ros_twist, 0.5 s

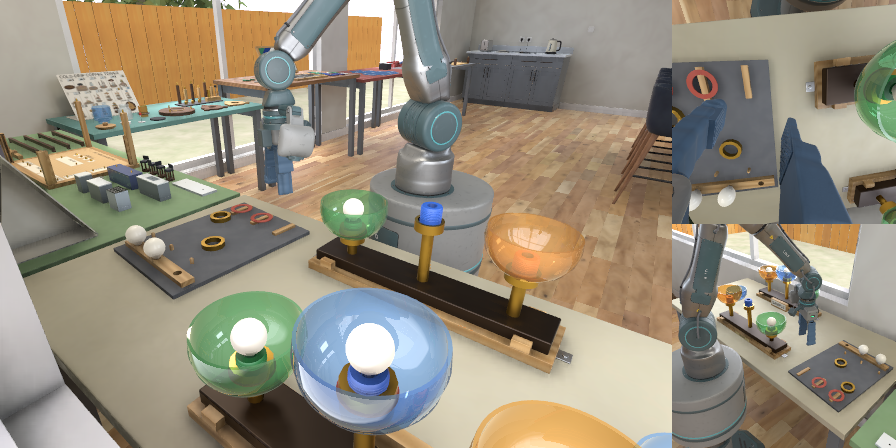R 441 9 158, 0 10 -99, -2 99 10, 68. Base. Camera 737 805 484, -43 -79 -44, -88 47 1

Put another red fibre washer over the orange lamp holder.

twist: {linear: {x: 0.013, y: -0.205, z: -0.118}, angular: {x: 0.02, y: 0.00, z: 0.42}}
gripper: {position: 0.068}
cmd_vel: {linear: {x: 0.000, y: 0.000}, angular: {z: 0.000}}
